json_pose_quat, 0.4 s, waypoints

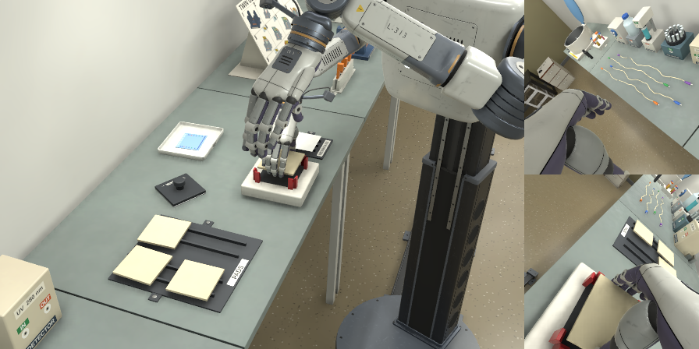R 194 -347 82, 3 1 -100, 93 37 3, 96, tips 15 -11 123, 21 102 125, 4 102 125, -12 101 121, -28 97 106. L 625 -15 517, 0 0 -100, -100 0 0, 96, tips 15 12 123, 21 -106 124, 4 -106 125, -13 -107 122, -28 -104 102. Base. Camera 1282 550 1051, -60 -54 -58, -66 75 -2
{"right": {"position": [0.194, -0.347, 0.082], "rotation": [0.010, 0.563, 0.826, 0.011], "gripper": 0.096, "thumb": [0.015, -0.011, 0.123], "index": [0.021, 0.102, 0.125], "middle": [0.004, 0.102, 0.125], "ring": [-0.012, 0.101, 0.121], "little": [-0.028, 0.097, 0.106]}, "left": {"position": [0.625, -0.015, 0.517], "rotation": [0.000, 0.707, -0.707, 0.000], "gripper": 0.096, "thumb": [0.015, 0.012, 0.123], "index": [0.021, -0.106, 0.124], "middle": [0.004, -0.106, 0.125], "ring": [-0.013, -0.107, 0.122], "little": [-0.028, -0.104, 0.102]}, "base": [0.000, 0.000, 0.000]}

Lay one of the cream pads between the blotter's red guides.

{"right": {"position": [0.193, -0.346, 0.054], "rotation": [0.009, 0.563, 0.827, 0.016], "gripper": 0.083, "thumb": [0.015, 0.000, 0.125], "index": [0.021, 0.095, 0.127], "middle": [0.004, 0.100, 0.125], "ring": [-0.013, 0.099, 0.122]}, "left": {"position": [0.625, -0.014, 0.516], "rotation": [0.000, 0.707, -0.707, 0.001]}}
